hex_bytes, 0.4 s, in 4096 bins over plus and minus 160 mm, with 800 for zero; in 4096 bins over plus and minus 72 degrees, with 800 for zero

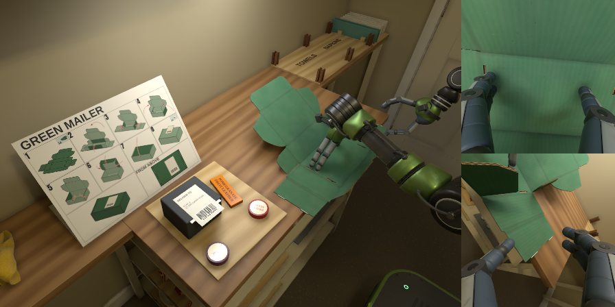R 568 654 892, -77 54 34, -17 -69 71, 76, tips 0 -47 145, 12 46 147, -12 46 147. L 329 703 759, -11 99 8, 66 2 75, 126, tips 0 76 145, 12 -74 147, -12 -75 146. Base. Camera 720, 1 68 73, 100 -1 0

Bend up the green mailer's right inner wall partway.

6E27AA79F7B57C58D464B80080080080080080080080080080080080080080080011680080080080080080080080E808800800800
